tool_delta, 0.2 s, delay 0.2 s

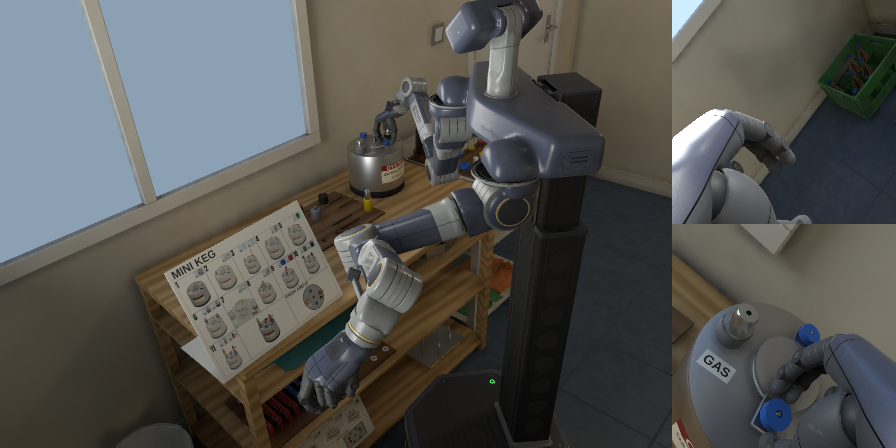R 117 775 1823, 0 100 0, -74 0 68, 33, tips 15 22 124, 24 70 125, 7 71 125, -10 41 63, -22 39 58. L -66 720 622, 0 100 0, 93 0 37, 45, tips 15 -17 124, 24 -76 126, 7 -77 125, -10 -40 66, -21 -40 60. Base. Camera 979, -4 52 85, 100 8 0

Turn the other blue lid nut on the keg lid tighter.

R500500500500500499496t500503501i500496500m500496500r500499503l500500500 L500500501500500500499t500500500i500500500r500500499l500500500 B500500500
